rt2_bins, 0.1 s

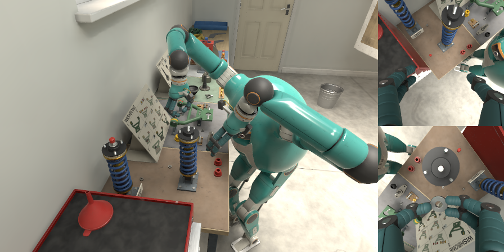R 413 -74 362, 1 -1 -100, 97 25 1, 22, tips 0 -25 130, 12 15 131, -12 14 131. L 381 211 410, 10 -36 -93, -97 -26 0, 100, tips 0 60 145, 12 -57 147, -12 -57 147. Base. Camera 741 686 895, -36 -73 -58, -90 44 0

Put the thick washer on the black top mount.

0 127 140 128 125 134 128 239 128 128 128 128 128 128 128 128 128 128 128 128 128 128 128 52 128 128 128 128 128 128 128 128 128 128 128 128
